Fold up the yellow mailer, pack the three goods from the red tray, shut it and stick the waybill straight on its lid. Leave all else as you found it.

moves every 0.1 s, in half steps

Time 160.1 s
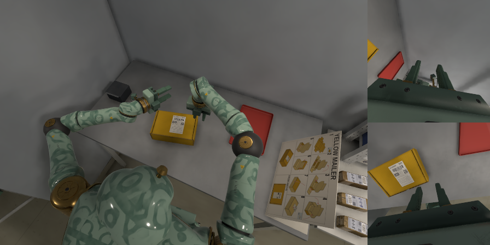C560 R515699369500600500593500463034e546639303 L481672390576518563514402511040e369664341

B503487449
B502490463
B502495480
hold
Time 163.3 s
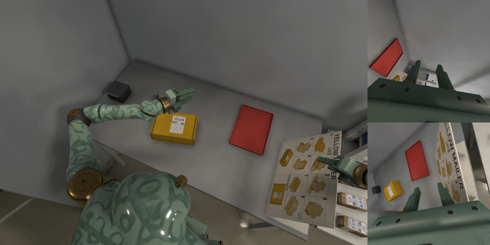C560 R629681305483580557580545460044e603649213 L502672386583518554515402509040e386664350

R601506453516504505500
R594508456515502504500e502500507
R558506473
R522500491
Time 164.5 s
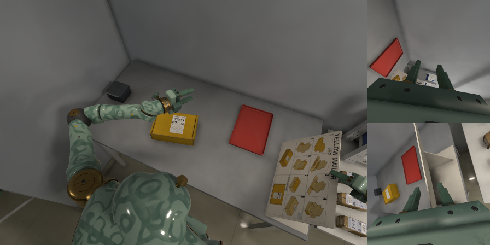C560 R642696299482575563578550463044e603653211 L502672386583518554515402509040e386664350

R478542509
R486526505
hold
hold
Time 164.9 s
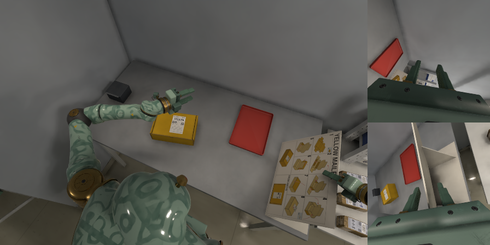C560 R640701300482575563578550463044e603655210 L502672386583518554515402509040e386664350

R498498499500500500460
R500498500500500500460
R500498500500500500464
hold
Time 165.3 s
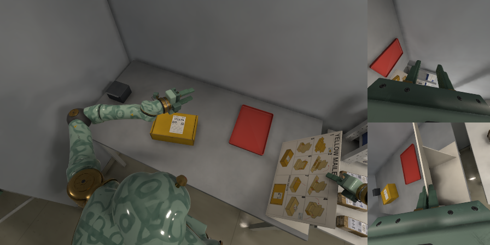C560 R640701300482575563578550463003e603655210 L502672386583518554515402509040e386664350

R500500497
hold
hold
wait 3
R500480500500500500500
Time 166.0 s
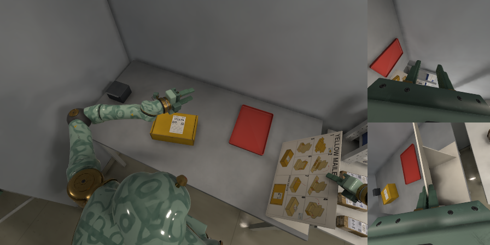C560 R640701299482575563578550463003e603655210 L502672386583518554515402509040e386664350

R497458500
R491448506503494500500
R480454507503488500500
R466468512503478500500
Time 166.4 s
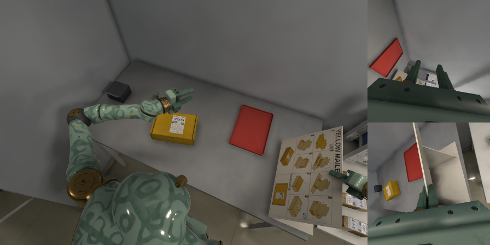C560 R637692300478576561581549468003e603653211 L502672386583518554515402509040e386664350

R454482515502470501500
R445492516503464502500
R442496517502462501500
R442498517502462501500
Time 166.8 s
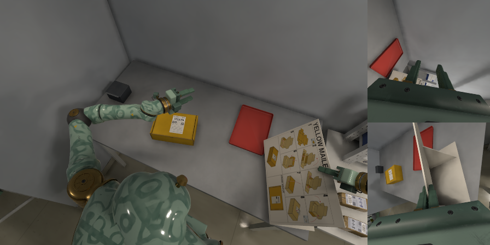C560 R626691304462576554586549491003e603652215 L502672386583518554515402509040e386664350

R444498515502462501500
R444496515502462501500e501492531
R445496513500462500500e501488536
R446496515500462500500e500490540
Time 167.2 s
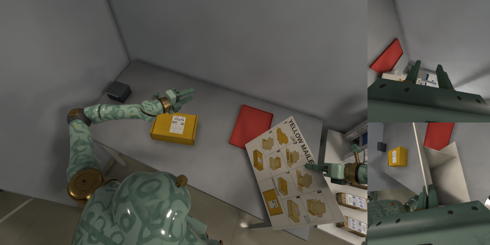C560 R614691307449576541586549516003e604651222 L503672386583518554515402509040e386664350

R444496515502462501500e498492536
R445498513500464503500
R445498513499462502500
R445496513500462500500
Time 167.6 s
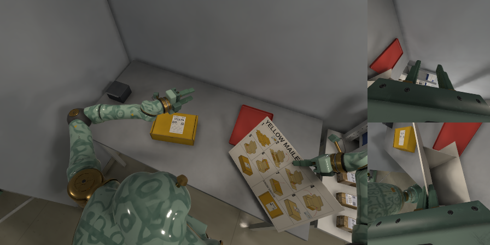C560 R604691310440576526579550536003e603649231 L503672386583518554515402509040e386664350

R446496515502462501500
R448496513500462503500
R448498513499464502500
R448498513502464501500
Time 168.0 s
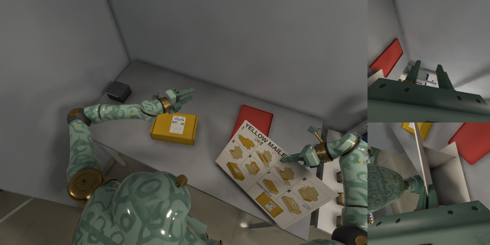C560 R591691313435575507563550559003e601648241 L503672386583518554515402509040e386664350

R448496513502462501500
R448496513499462502500
R449498514499464502500
R450500513500464503500
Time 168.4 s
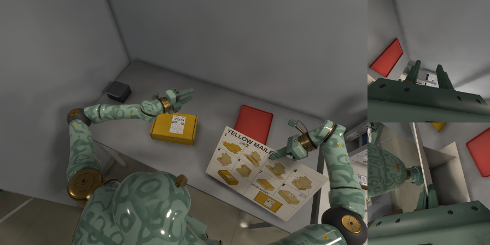C560 R582691316435575490547550573003e598646252 L502672386583518554515402509040e386664350

R452502511500464503500
R463514509500472500500
R475526506500482500500
R489532502499492502500
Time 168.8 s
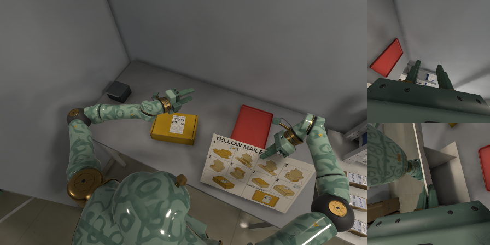C560 R574694318438575477530550581003e594646260 L502672386583518554515402509040e386664350

R498532499
R500530497
R498522499
R498512499
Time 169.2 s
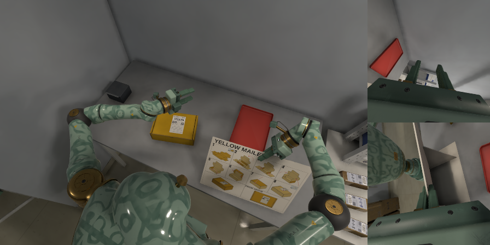C560 R573701318438575476530550581003e594650261 L502672386583518554515402509040e386664350

hold
hold
R500500497500498500540
R500500497500498500540
R500500497499500502533
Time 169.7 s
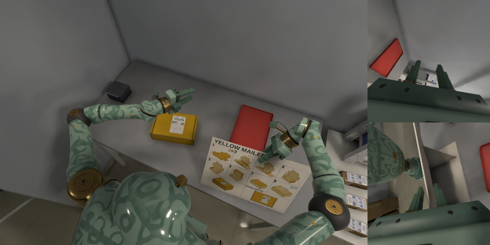C560 R574701318439576476529549582042e594650261 L502672386583518554515402509040e386664350

hold
R501486506
R507460518
R507440523
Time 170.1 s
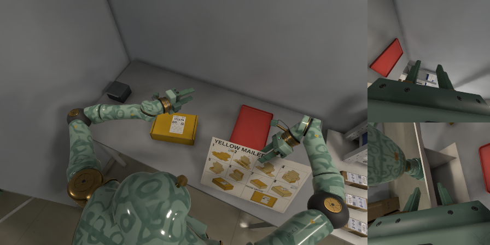C560 R574698320438575476529550581044e592648263 L502672386583518554515402509040e386664350

R504430518
R501420506500498500516
R498404493
R496418489500500500500
